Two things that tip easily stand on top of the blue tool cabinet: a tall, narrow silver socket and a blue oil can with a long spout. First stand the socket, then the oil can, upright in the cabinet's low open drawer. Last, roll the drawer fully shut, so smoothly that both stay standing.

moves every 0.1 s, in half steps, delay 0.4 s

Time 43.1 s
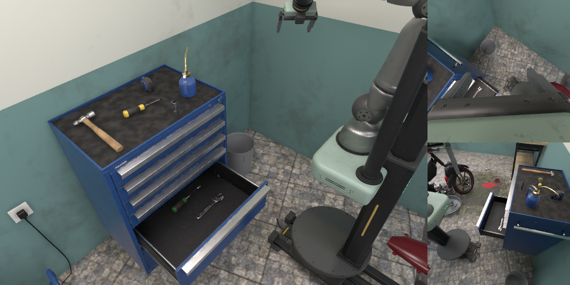C543 R571623543499587549600503497110e643575460

hold
B505500500
B518500500
B534500500
B544500501
B546500501
B540500500
B527500500
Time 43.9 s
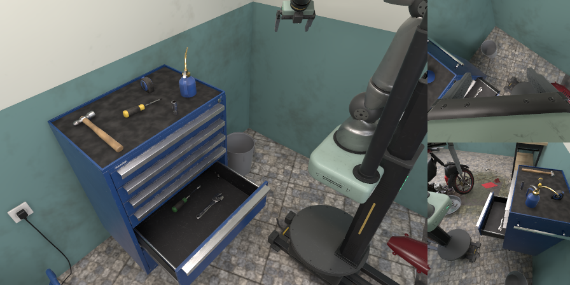C543 R567623547499587550600503497110e641575462

hold
hold
hold
hold
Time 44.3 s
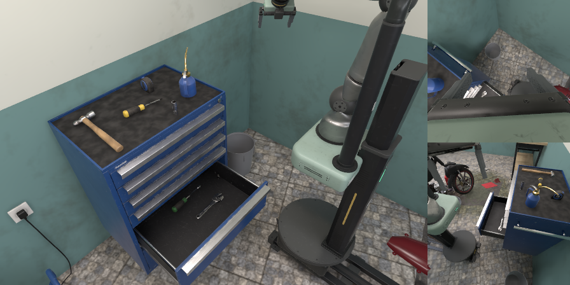C543 R553623560499587549600503497110e627575475

hold
hold
hold
R482508491497506501460
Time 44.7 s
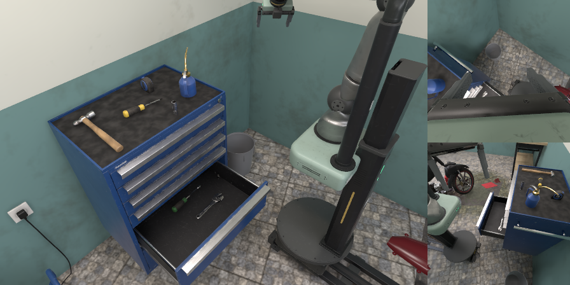C543 R552623560499587549600503497110e625575477

R463516480494512499460
R441526470489520499460
R427532462486528502484
R419536455480536504500
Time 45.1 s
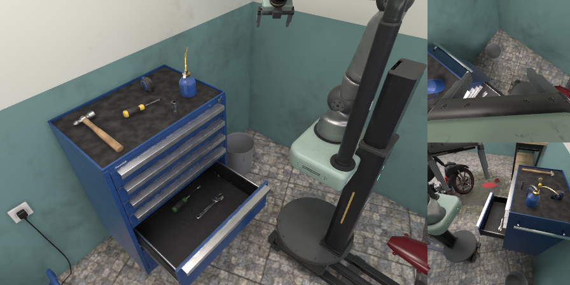C543 R552623560499587549600503496110e625575477

R414538453477542507500
R412538452476546509500
R415538451477548511500
R417536452478548514500
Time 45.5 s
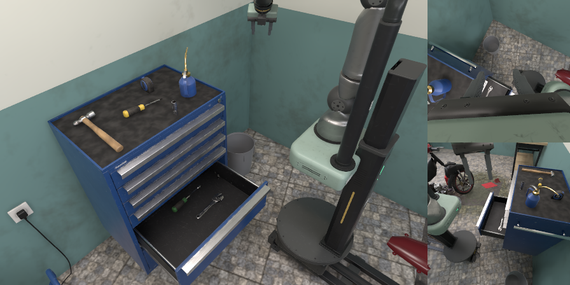C543 R538629553507591540597503478056e615574483

R418532457477548516500
R418532459478550518500
R419532460482550520500
R418532457485548522500
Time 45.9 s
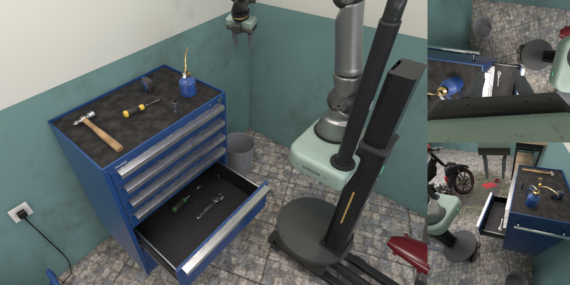C543 R519638542511597520583502444056e598576495

R415530460486548524500
R414532462488548525500
R413534464490548526500
R409536464492548527500
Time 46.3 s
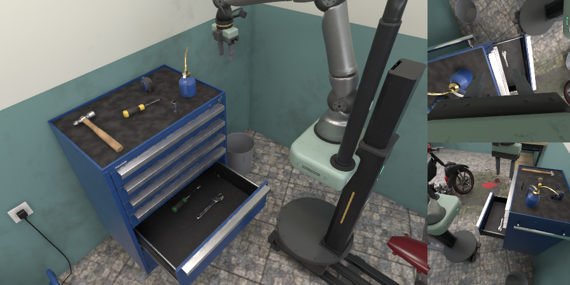C543 R501645532501600503556501417056e586579501

R406540465494546526500
R405544467499544526500
R407548467501540522500
R418548473502532519500
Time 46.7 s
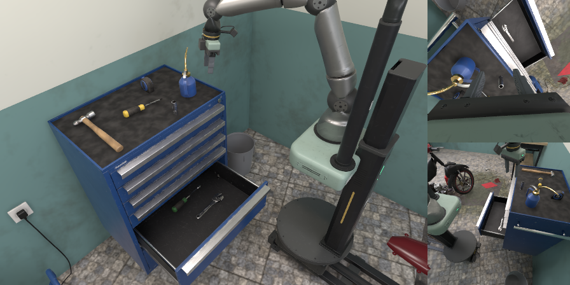C543 R481652524483598497521500402056e579582503

R430548480502522514500
R450538488502512510500
R469528496
R486514498
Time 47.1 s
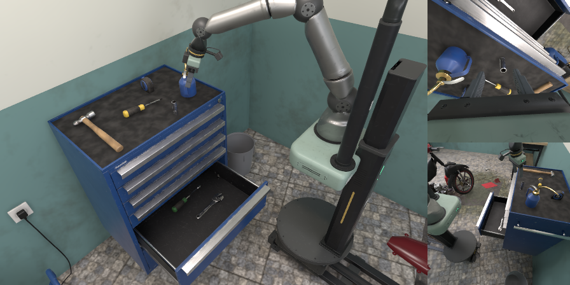C543 R461663516467594503489500401056e569586501

hold
hold
hold
hold
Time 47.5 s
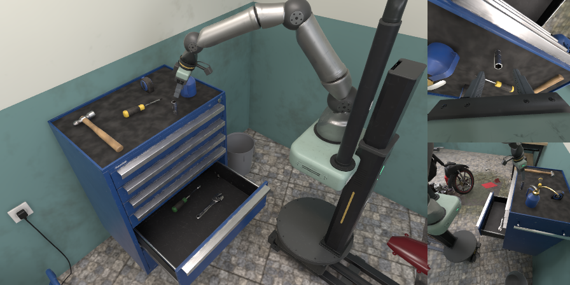C543 R451671513463592507481500402056e560591499

R494518504
R485540504
R477560507
R474566508
R477560507
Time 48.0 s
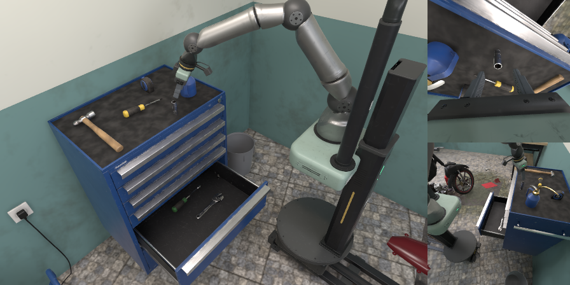C543 R451671513462592507481500402056e559592499

R480546504
R488534503
R490526502
R496512500
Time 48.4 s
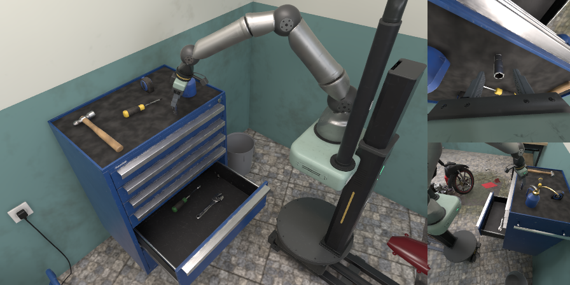C543 R446684515462592507481500402056e553597500

R498504499
hold
hold
R500500500500500500460
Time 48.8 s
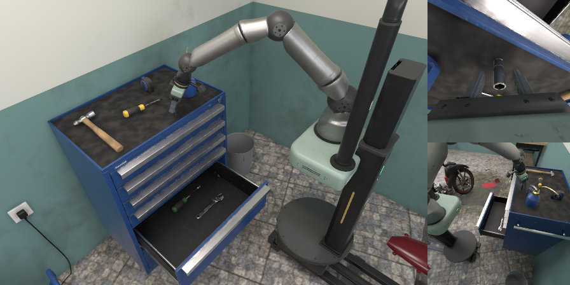C543 R443691515462592507481500402056e548601501

R500498500500500500460
R500500500500500500460
R500500500500500500479
hold
hold
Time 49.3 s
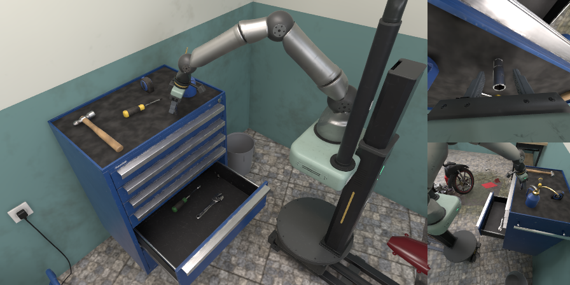C543 R443692515462592507481500402051e548602501

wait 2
R504480495
R511456490
R525438479500498500500
R540436466500496500500
R560462447500490500500
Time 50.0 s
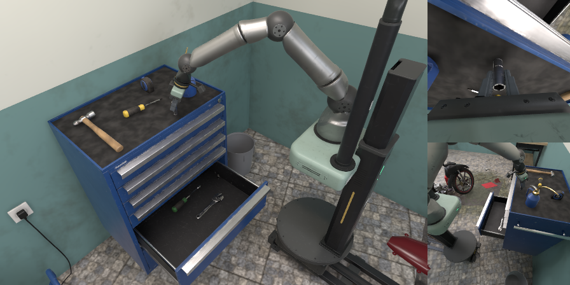C543 R443691515462592507481500402021e548602501

R575496434500486500500
R578522433500482500500
R576540436499480497500
R570558445499478497500
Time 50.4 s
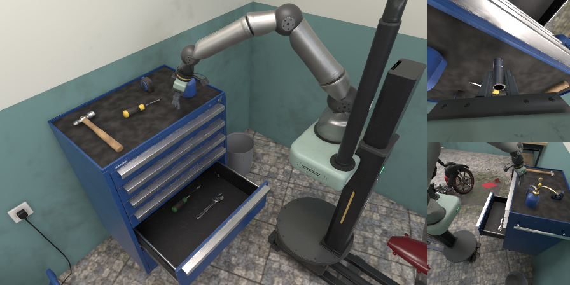C543 R448680511462592507483500402021e555595499

R562572452500476500500
R553584463500478500500
R543594469500480500500
R535600477498482499500
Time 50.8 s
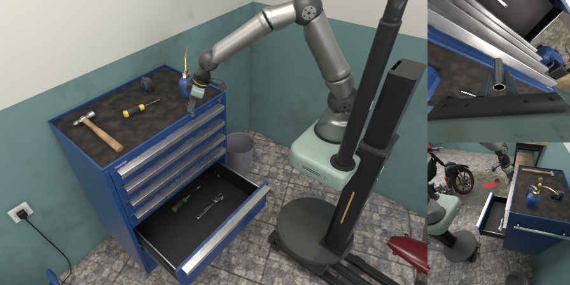C543 R465683496461592502496500400021e567586495

R530602483498484499500
R524604491500490500500
R520606494
R516608499
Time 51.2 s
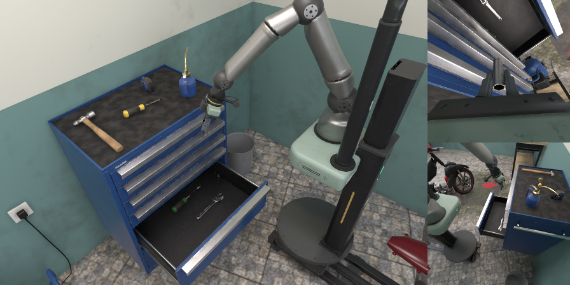C543 R477702487461592495513500401021e567587495

R510606502
R509606504
R508606506
R506606507
